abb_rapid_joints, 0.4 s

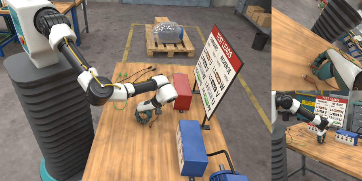R joints -2 58 82 87 -107 -126, 250 -498 19, 0 0 -100, -54 84 0, 9, tips 15 35 124, 24 59 125, 6 59 125, -10 40 61, -21 40 55. Torso joints 441. Base. Camera -258 -1033 780, 51 61 -61, 78 -63 2
MoveAbsJ [-2.3,57.7,82.5,87.0,-106.5,-126.1], vmax, fine, tool0;
g_MoveTo 9.1;
Set_thumb [15.3,34.9,123.8];
Set_index [23.6,59.1,124.9];
Set_middle [5.9,58.9,124.7];
Set_ring [-9.6,40.1,61.4];
Set_little [-20.8,39.6,55.4];
Set_torso [441.4];
Set_base [0.0,0.0,0.0];

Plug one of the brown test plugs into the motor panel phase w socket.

MoveAbsJ [-8.9,71.9,90.9,102.8,-100.9,-120.9], vmax, fine, tool0;
g_MoveTo 0.0;
Set_thumb [16.3,46.2,120.2];
Set_index [22.6,53.2,123.0];
Set_middle [5.7,53.5,122.4];
Set_ring [-9.6,40.1,57.6];
Set_little [-21.1,40.6,52.7];
